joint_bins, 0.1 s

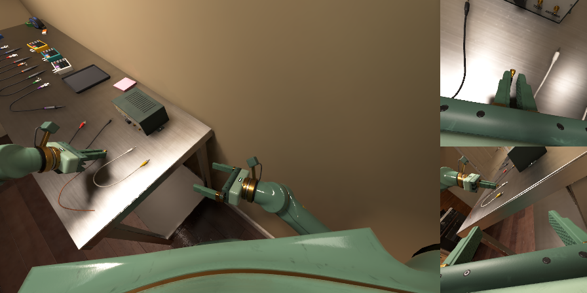R joints -6 23 -34 121 -125 32 -35, 343 12 873, 46 87 -19, 75 -50 -43, 110. L joints -2 70 -7 110 -115 49 -33, 461 375 876, 53 -37 -76, -58 -82 0, 11. Torso joints 322. Head -6 57. Camera 141 -8 1345, 55 -5 -83, -10 -100 0

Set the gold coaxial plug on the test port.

128 128 128 128 128 128 128 255 131 128 125 128 123 131 132 18 128 128 128
